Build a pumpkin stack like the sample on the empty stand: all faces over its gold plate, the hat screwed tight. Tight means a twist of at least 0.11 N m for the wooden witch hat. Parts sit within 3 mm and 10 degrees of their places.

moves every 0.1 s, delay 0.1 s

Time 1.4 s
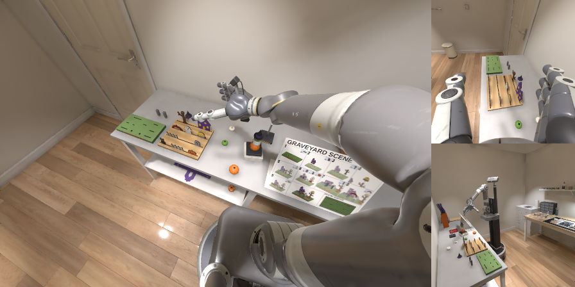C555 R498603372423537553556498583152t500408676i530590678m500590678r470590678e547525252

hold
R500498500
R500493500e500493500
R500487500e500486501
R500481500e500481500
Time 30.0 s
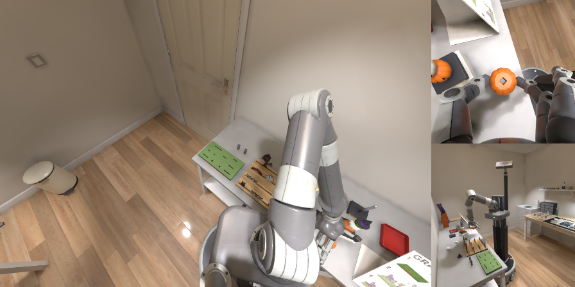C555 R636713264529585456416500446050t500462676i530603672m500535678r470602673e569578338

R524450513500481499500i500494503r500495502
R528452516499480499500
R532455518499480499500
R536459521499480500500
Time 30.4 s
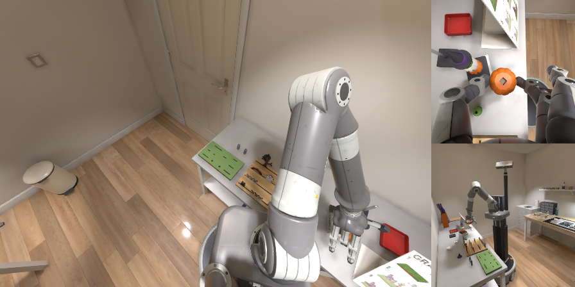C555 R646690270540585466435500424050t500462676i530596676m500535678r470595676e560558327

R542465522500481500500
R545471524500483499500
R548481526500484499500
R549491528500485499500
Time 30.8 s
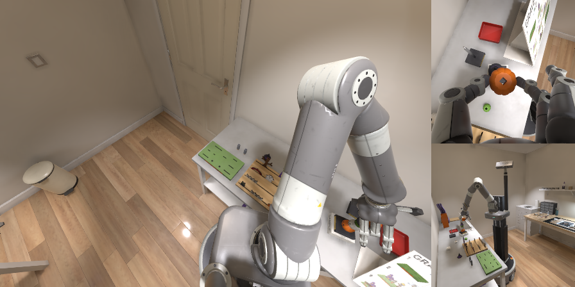C555 R664674280548585479460500408050t500462676i530595676m500535678r470595676e560549317

R548504526500487499500
R546515525501488500500
R539525523501489500500
R532531519501490499500
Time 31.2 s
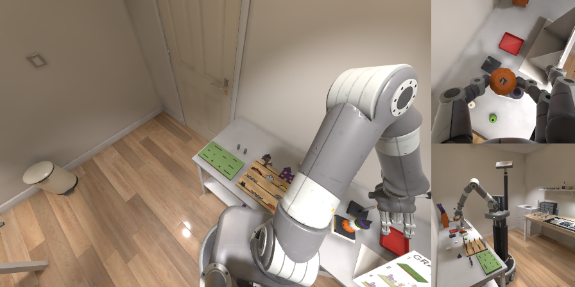C555 R685676292551585488479499402050t500462676i530595676m500535678r470595676e577551313

R526533516501491499500
R521534513501492499500
R516532511501494500500
R511525508502495500500
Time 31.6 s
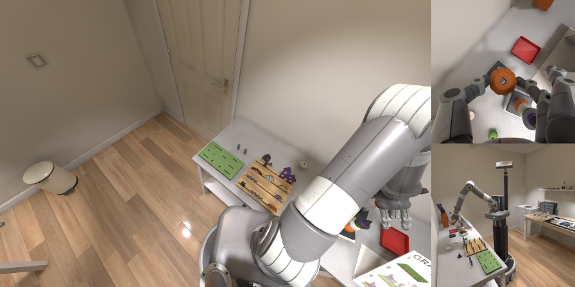C555 R697690299553585495493499400050t500462676i530595676m500535678r470595676e597556305

R505517506
hold
R499502501
hold
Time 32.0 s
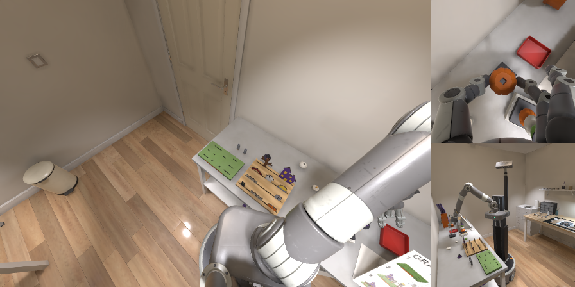C555 R701698301553585498497500400050t500462676i530595676m500535678r470595676e606559299

hold
hold
R506500499
R513501498
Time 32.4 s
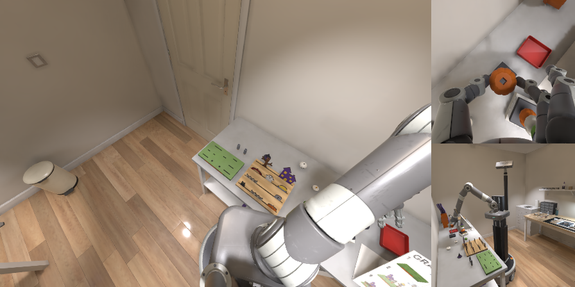C555 R701698301553585499497500400050t500462676i530595676m500535678r470595676e607559297

R515504497
R513505497
R508507498
R504509499
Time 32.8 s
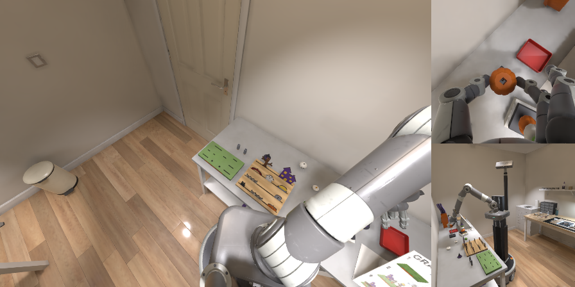C555 R706699300553585499497500400050t500462676i530595676m500535678r470595676e610562298

R502509500
R501507500
hold
hold
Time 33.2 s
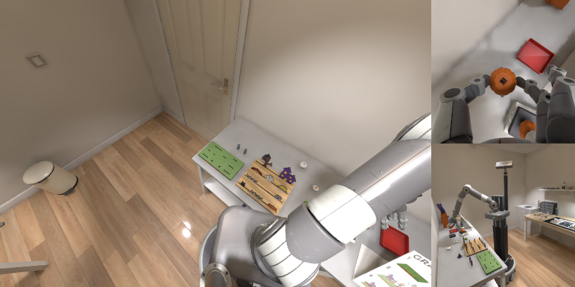C555 R708703300553585499497500400050t500462676i530595676m500535678r470595676e613565297

hold
R500500499
hold
hold
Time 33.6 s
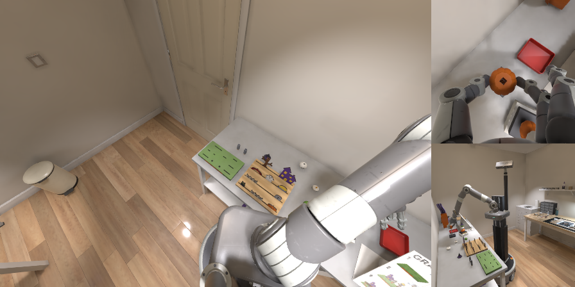C555 R708703300553585499497500400050t500462676i530595676m500535678r470595676e613565296

R500501501500501500500
R500502501
R500503500
R500502499
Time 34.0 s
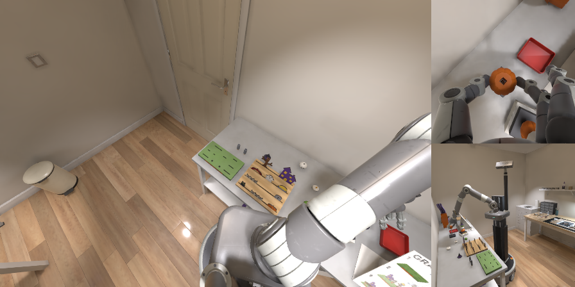C555 R708704300553585498496500400050t500462676i530595676m500535678r470595676e613565297

R500502499
R499502500
R499503500
R500500500
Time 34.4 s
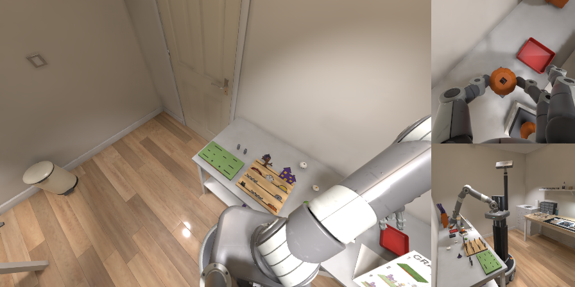C555 R708705300553585498496500400049t500462676i530595676m500535678r470595676e614566297

hold
hold
hold
hold
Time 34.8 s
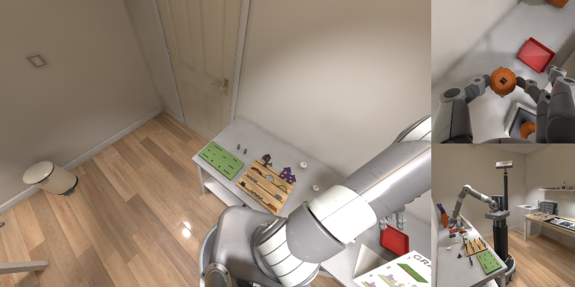C555 R708705300553585498496500400049t500462676i530595676m500535678r470595676e614566297

hold
R499500501
R499501501
R499502500
hold
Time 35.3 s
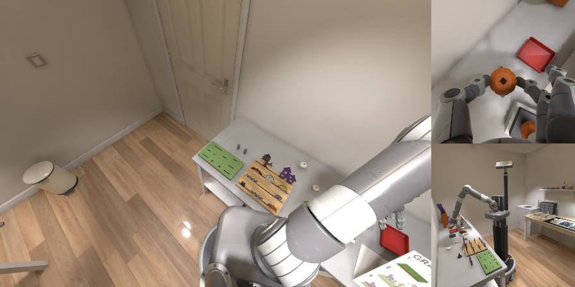C555 R708705300553585498496500400049t500462676i530595676m500535678r470595676e614566297

R500501500
R500502500
R500503500
R500503499
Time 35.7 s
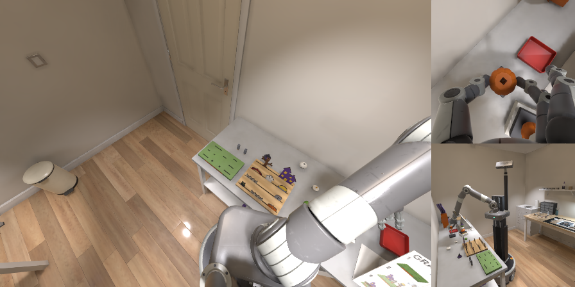C555 R708706300553585498496500400049t500462676i530595676m500535678r470595676e615566296

R500503499
R500503500
R500503500
R500503500
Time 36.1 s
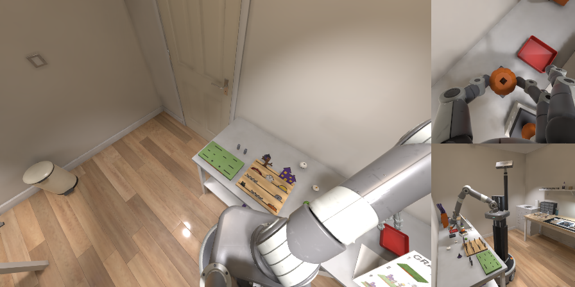C555 R708708300553585498496500400049t500462676i530595676m500535678r470595676e616567296

R500503500
R500502500
R500502500
R500503499
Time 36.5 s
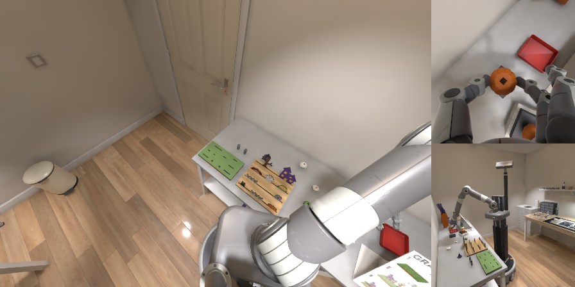C555 R708709300553585498496500400049t500462676i530595676m500535678r470595676e617568295

R500503500
R501502500
R500502499
R500503499
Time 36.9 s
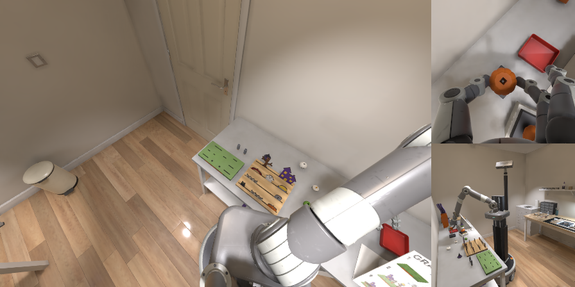C555 R708710300553585498497500400049t500462676i530595676m500535678r470595676e617568295

R500503499
R500503500
hold
R500502500
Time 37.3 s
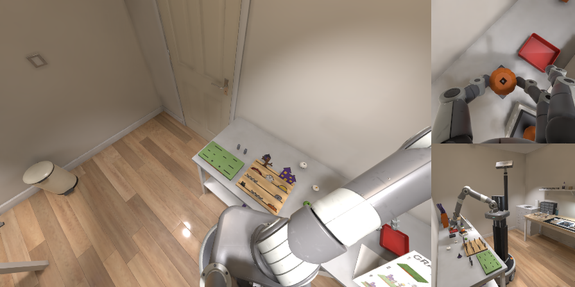C555 R708711300553585498496500400049t500462676i530595676m500535678r470595676e618569294

hold
R501502499
R500502499
R500502499
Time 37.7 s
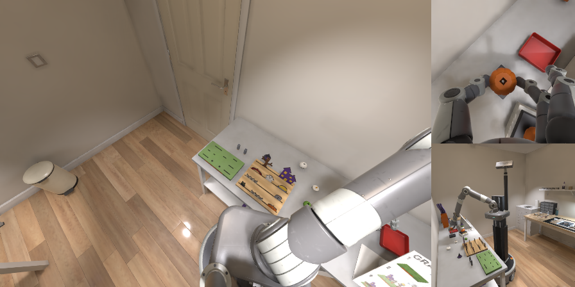C555 R708712300553585498496500400049t500462676i530595676m500535678r470595676e619570294

R501503499
R500503499
hold
R500501499
